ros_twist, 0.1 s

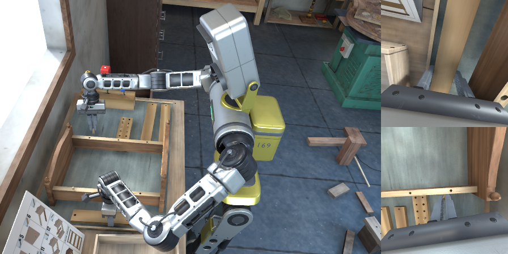R 570 -202 149, -4 24 -97, 99 13 -1, 6. L 442 156 30, 0 1 -100, -2 -100 -1, 49. Base. Camera 285 884 1166, -9 -74 -67, -99 2 11

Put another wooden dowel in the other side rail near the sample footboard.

right_twist: {linear: {x: 0.049, y: 0.034, z: -0.038}, angular: {x: 0.11, y: 0.00, z: -0.43}}
right_gripper: {position: 0.000}
left_twist: {linear: {x: 0.000, y: 0.000, z: 0.000}, angular: {x: 0.00, y: 0.00, z: 0.00}}
left_gripper: {position: 0.039}
cmd_vel: {linear: {x: 0.000, y: 0.000}, angular: {z: 0.00}}
